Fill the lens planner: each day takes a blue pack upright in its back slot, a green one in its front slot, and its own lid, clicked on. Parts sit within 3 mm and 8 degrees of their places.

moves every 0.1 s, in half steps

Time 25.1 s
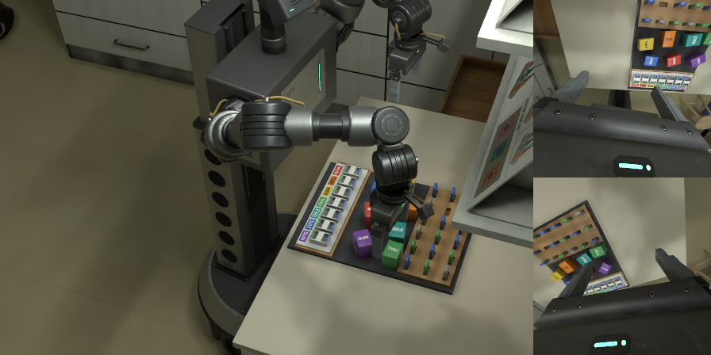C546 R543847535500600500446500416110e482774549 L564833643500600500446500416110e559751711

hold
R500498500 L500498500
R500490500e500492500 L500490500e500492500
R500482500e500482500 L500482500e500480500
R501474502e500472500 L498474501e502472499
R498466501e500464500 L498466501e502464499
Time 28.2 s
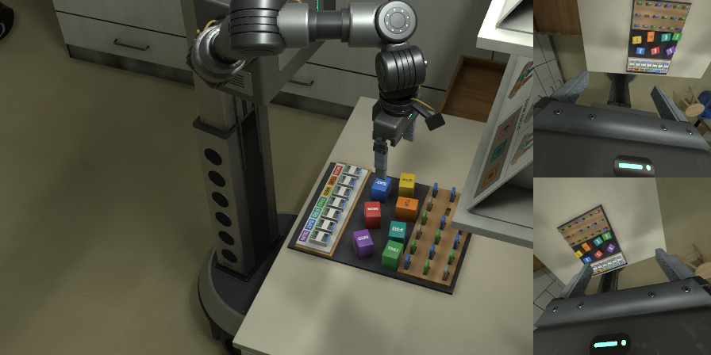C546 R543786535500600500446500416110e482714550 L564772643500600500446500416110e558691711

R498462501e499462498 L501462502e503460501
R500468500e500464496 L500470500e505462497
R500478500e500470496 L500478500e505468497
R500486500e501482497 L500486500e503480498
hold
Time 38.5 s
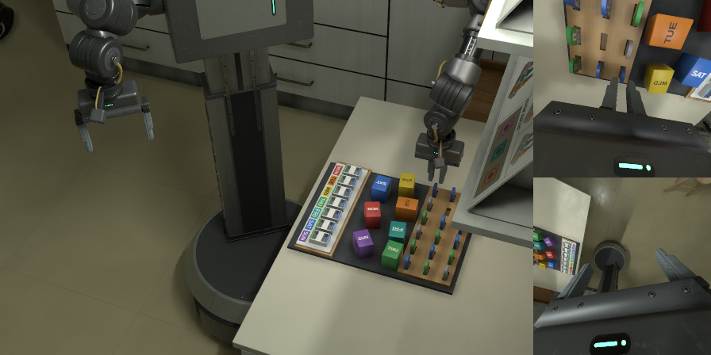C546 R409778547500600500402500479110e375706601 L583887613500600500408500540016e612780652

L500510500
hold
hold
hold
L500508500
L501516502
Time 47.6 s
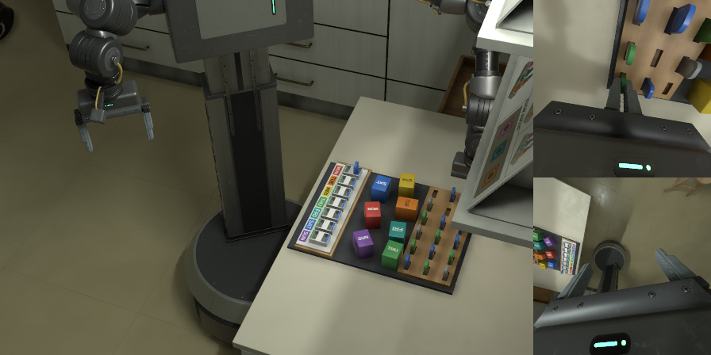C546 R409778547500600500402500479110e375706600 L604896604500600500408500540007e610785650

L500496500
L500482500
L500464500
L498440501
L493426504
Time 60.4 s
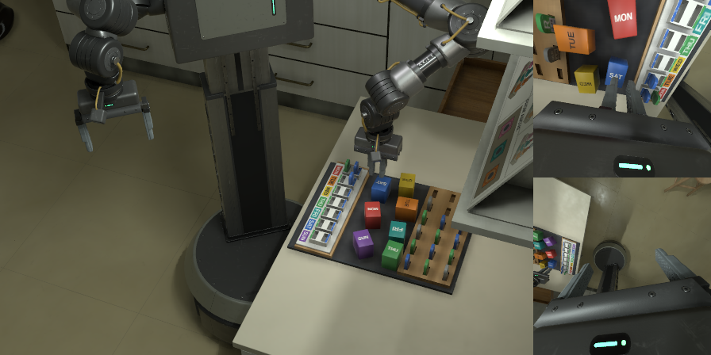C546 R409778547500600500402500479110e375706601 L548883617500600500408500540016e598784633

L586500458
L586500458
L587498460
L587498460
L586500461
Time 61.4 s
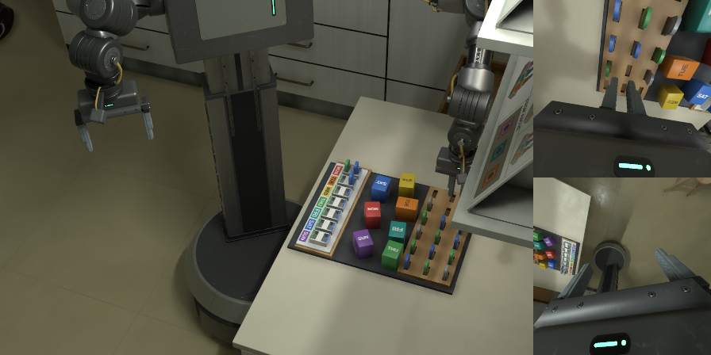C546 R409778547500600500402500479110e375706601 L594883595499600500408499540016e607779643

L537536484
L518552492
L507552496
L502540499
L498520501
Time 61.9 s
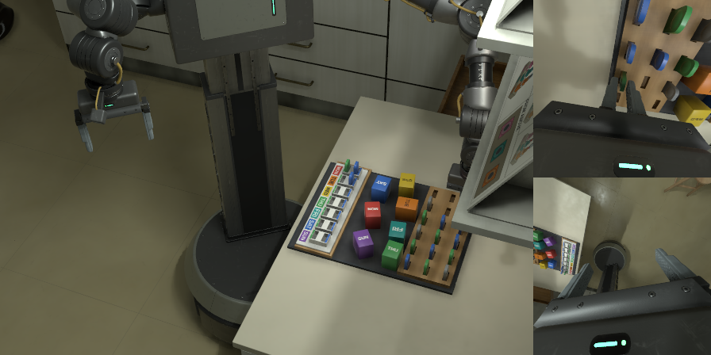C546 R409778547500600500402500479110e375706601 L600895593500600500408500540016e604786640

L498508501
hold
hold
hold
L500498500500500500484
hold
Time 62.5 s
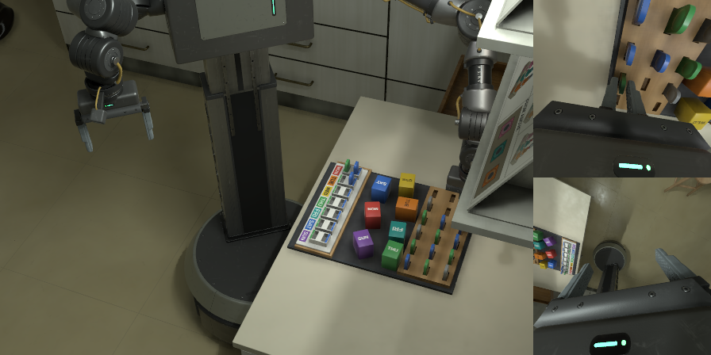C546 R409778547500600500402500479110e375706601 L599896593500600500408500540016e603787640

hold
hold
hold
hold
L500490500
L500474500
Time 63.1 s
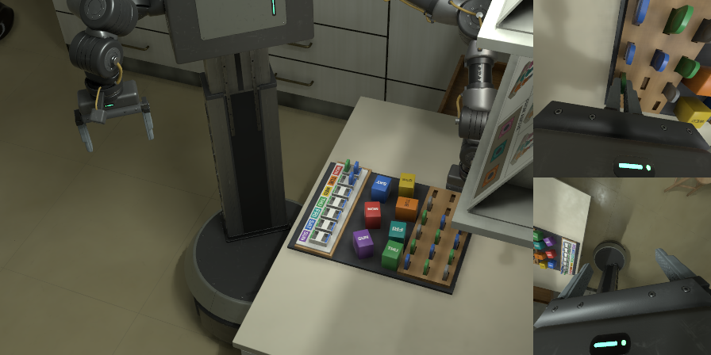C546 R409778547500600500402500479110e375706601 L599894593500600500408500540007e604787640

L500452500
L497432502e515454510
L488428507e516450516
L471444514e512462514
L451466523
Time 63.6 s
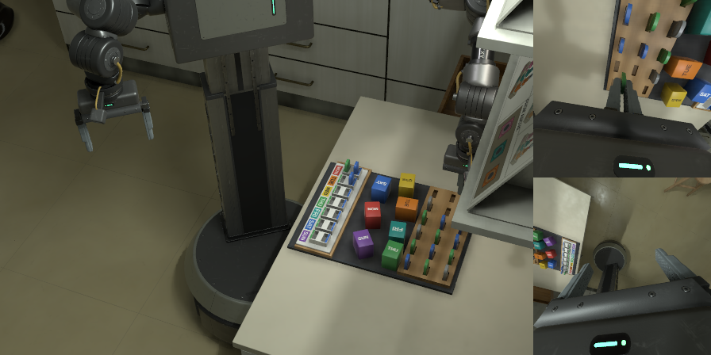C546 R409778547500600500402500479110e375706601 L595879595500600500408500540007e608776644

L433484531
L421496536
L416500538
L414500542
L413500540
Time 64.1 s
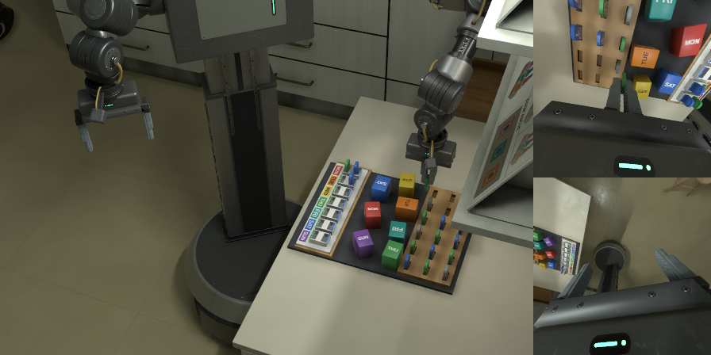C546 R409778547500600500402500479110e375706601 L573878605500600499408500540007e608777644

L414500539e482504473
L415500541
L414500539
L414500539
L414500539
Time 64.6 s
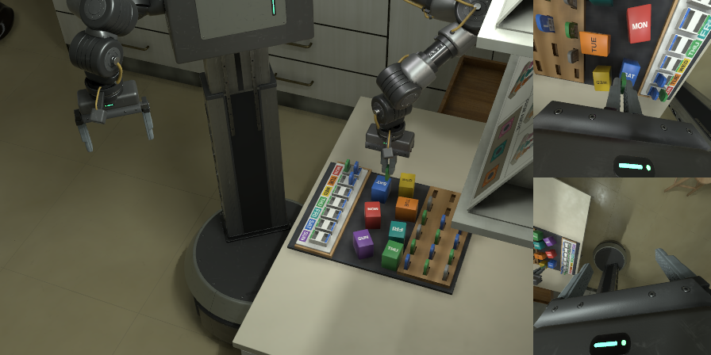C546 R409778547500600500402500479110e375706601 L550878615500600500408500540007e601779635

L415500541
L417500540
L416500538e429512437
L426504535e428514442
L441508526
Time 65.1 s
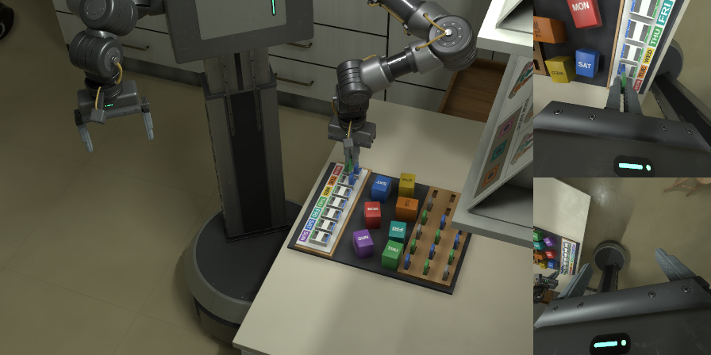C546 R409778547500600500402500479110e375706601 L530878625500600500408500540007e585784620

L461520520
L481536511
L493544504
L500534500
L500520500
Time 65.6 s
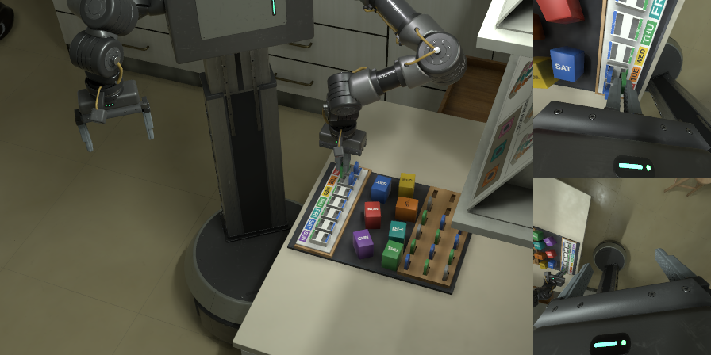C546 R409778547500600500402500479110e375706601 L524887627500600500408500540007e579793618

hold
L500500500
hold
hold
L500506500
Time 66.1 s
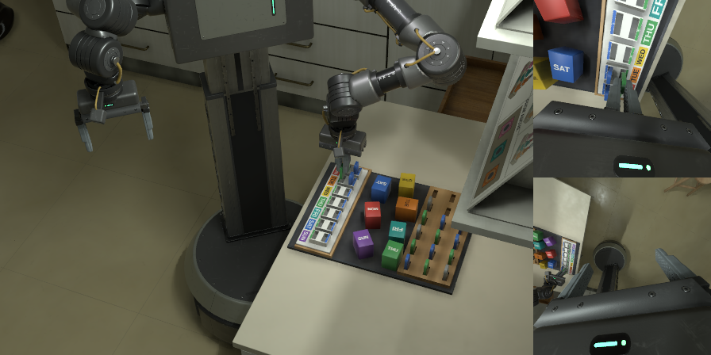C546 R409778547500600500402500479110e375706601 L524887627500600500408500540007e579794618

L500514500
L500520500
L500522500
L500520500
L501516502
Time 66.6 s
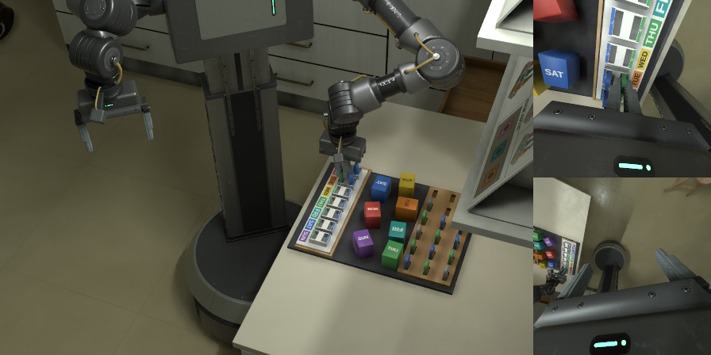C546 R409778547500600500402500479110e375706601 L524893627500600500408500540007e579798619

hold
L500502500
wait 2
L500502500500500500510
L500502500500500500509
hold
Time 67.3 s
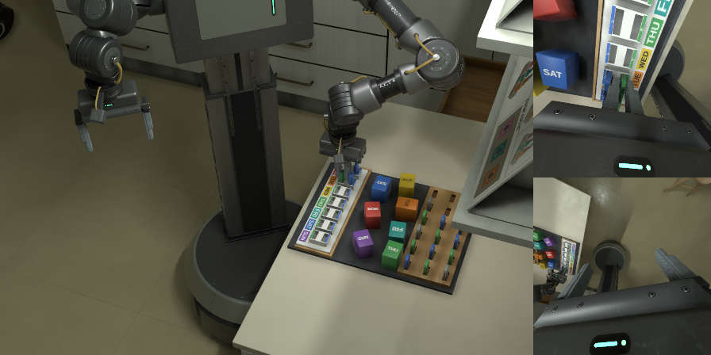C546 R409778547500600500402500479110e375706601 L524893627500600500408500540016e579798620

hold
L500490500
L500472500
L502458499
L507454496
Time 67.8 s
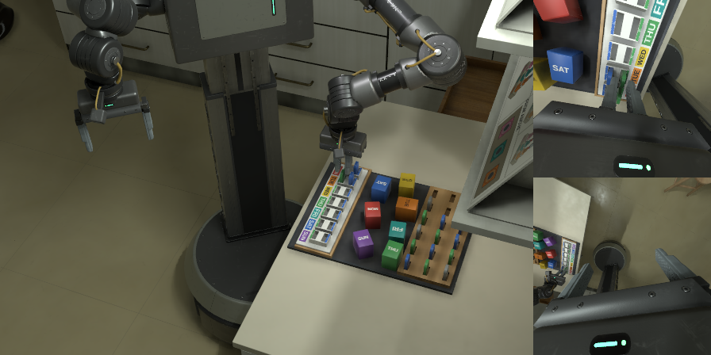C546 R409778547500600500402500479110e375706601 L524887627500600500408500540016e580795619

L523462484
L545478470
L565492456e556468537
L581498447e560466544
L587500443e558476550
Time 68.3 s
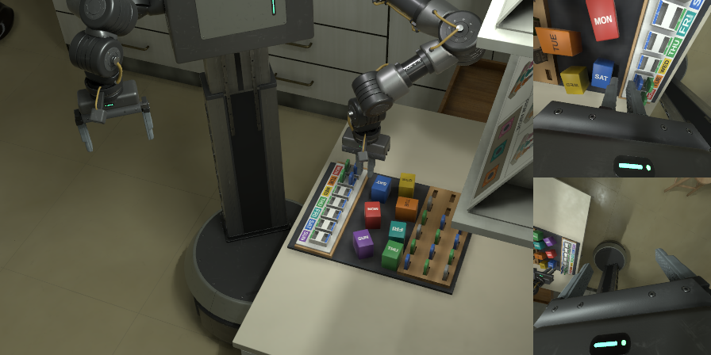C546 R409778547500600500402500479110e375706601 L540883617500600500408500540016e591785626

L588500441e549480546
L586500442
L586500442
L587500443
L587500443
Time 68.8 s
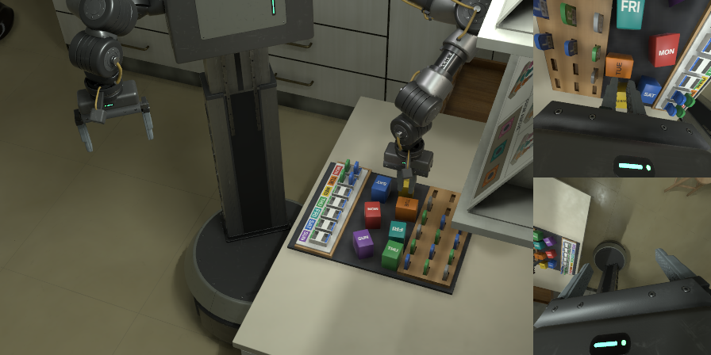C546 R408778547500600500402500479110e375706601 L562883602500600500408500540016e601781636

L588500441
L586498442
L585498443e494490490
L583500444
L574508451
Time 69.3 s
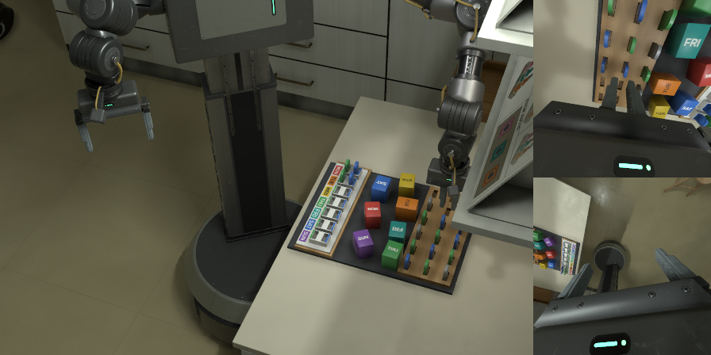C546 R409778547500600500402500479110e375706601 L588883585500600500408499540016e601779635

L557520463
L536536478
L516552491
L505552497
L500538500
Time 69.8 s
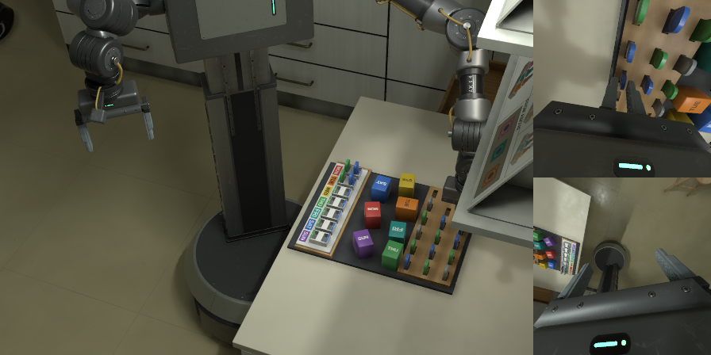C546 R409778547500600500402500479110e375706601 L595894581500600500408500540016e596787631

L500520500
L498508501
hold
hold
hold
L500500500500500500484
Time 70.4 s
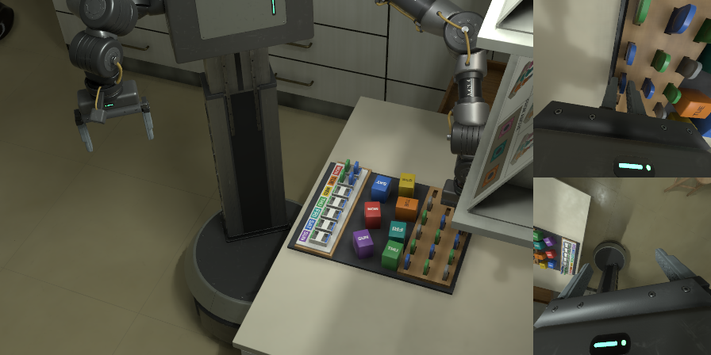C546 R409778547500600500402500479110e375706601 L594896581500600500408500540016e595789630

hold
hold
hold
hold
hold
L500490500
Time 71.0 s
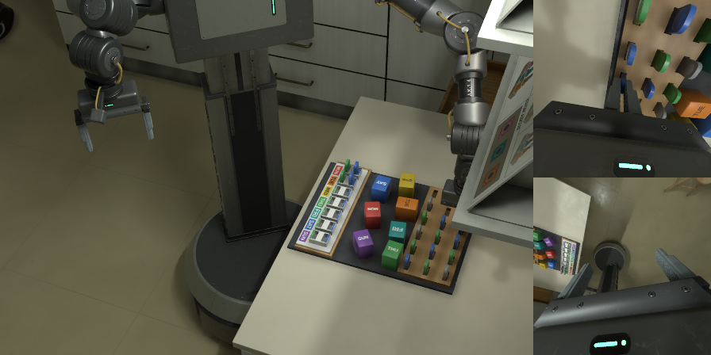C546 R409778547500600500402500479110e375706601 L594896581500600500408500540007e595789630

L500472500
L498450501
L498430504e520448511
L486430508
L468444516
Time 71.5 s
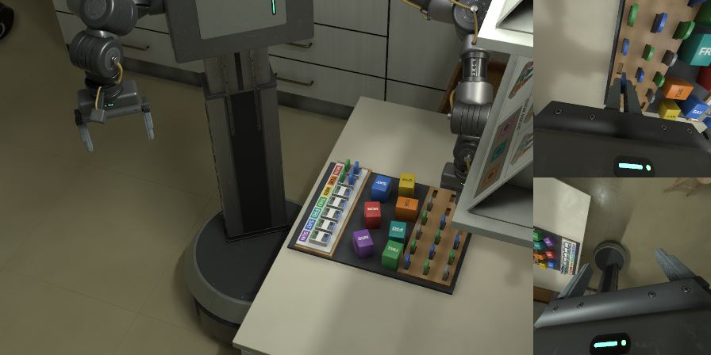C546 R409778547500600500402500479110e375706600 L592881582500600500408500540007e599779633

L447466528
L429484538
L418496542
L415500544e498500497
L412500543
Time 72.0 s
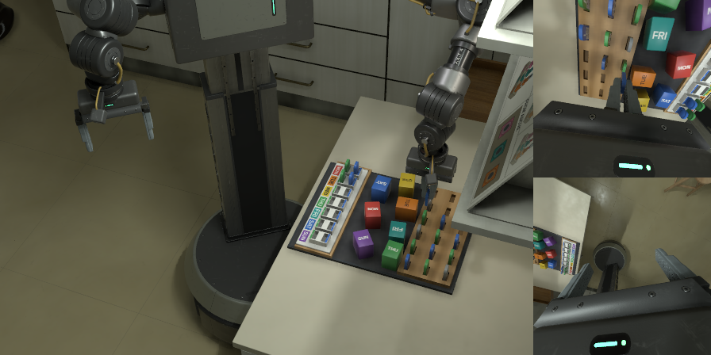C546 R409778547500600500402500479110e375706601 L572878593500600500408500540007e602777635

L414500542
L415500544
L415500544
L413500545
L413500545e462508462
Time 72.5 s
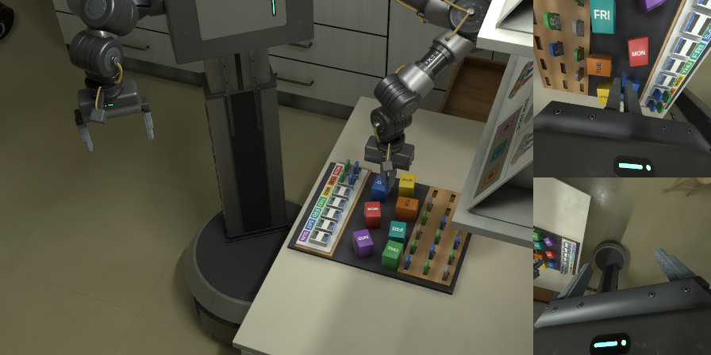C546 R409778547500600500402500479110e375706601 L548877604500600500408500540007e597780630

L412500543
L415500541
L423504539
L438508533
L458520524
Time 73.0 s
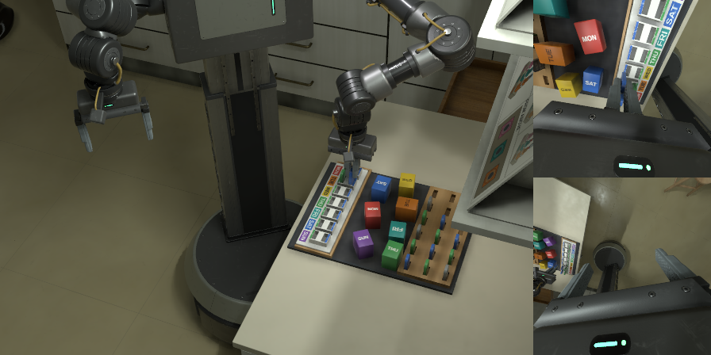C546 R408778547500600500402500479110e375706600 L528879614500600500408500540007e584784619

L476538514
L490544506
L497534502
L500520500
hold
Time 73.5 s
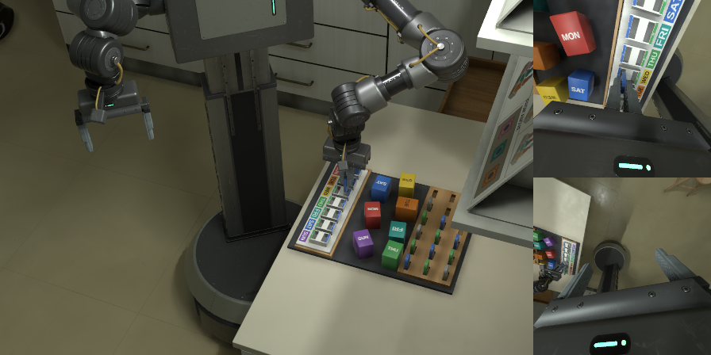C546 R409778547500600500402500479110e375706600 L526887615500600500408500540007e580792618

hold
hold
hold
L500506500
L500514500
L500520500e495508498
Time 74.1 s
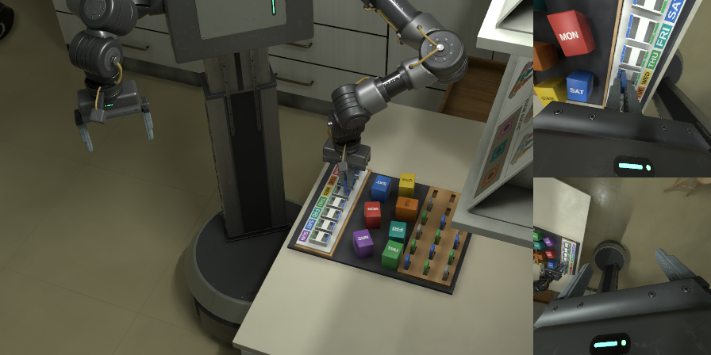C546 R409778547500600500402500479110e375706600 L526889615500600500408500540007e580793619

L500522500
L500520500
L500516500
hold
hold
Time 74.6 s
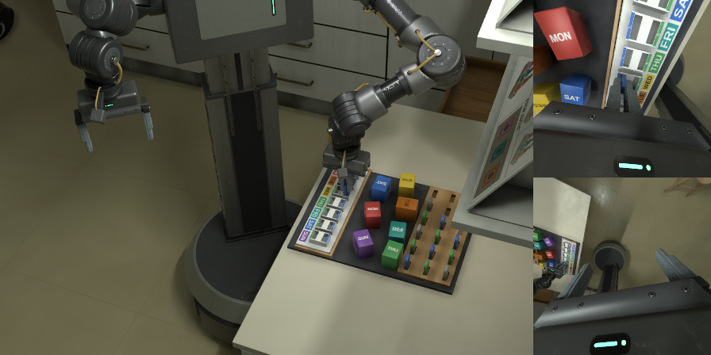C546 R409778547500600500402500479110e375706601 L526893615500600500408500540007e579795619

hold
L500500500500500500510
L500500500500500500509
hold
hold
L500498500
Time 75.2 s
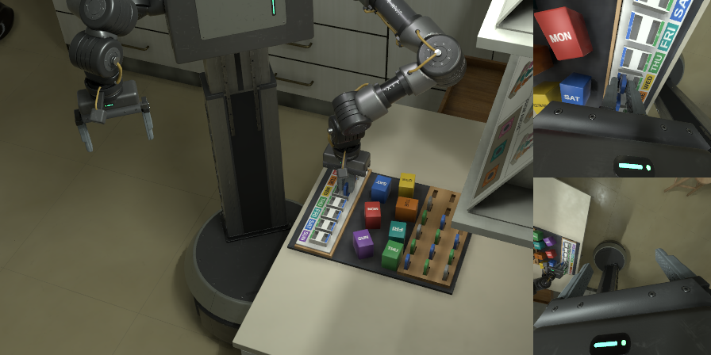C546 R409778547500600500402500479110e375706601 L526893615500600500408500540016e580795619

L500482500
L500466500
L506456499
L513456495
L531470485
